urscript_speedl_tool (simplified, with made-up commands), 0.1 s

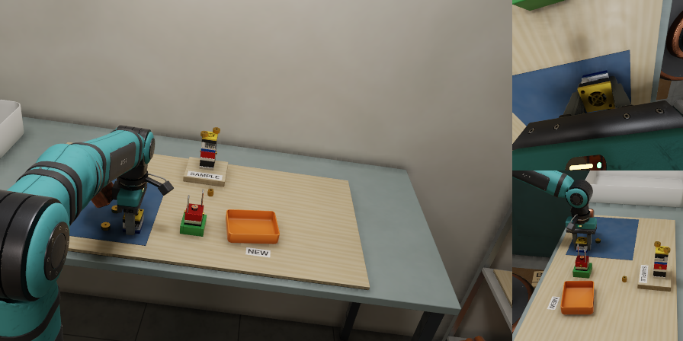R -199 804 966, 0 100 0, -2 0 -100, 42. Camera 1652, 7 53 84, 99 -13 0

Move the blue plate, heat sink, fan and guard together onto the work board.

speedl(in_tool([0.000, 0.000, 0.000, 0.00, 0.00, 0.00]), a=5)
rq_move(126)
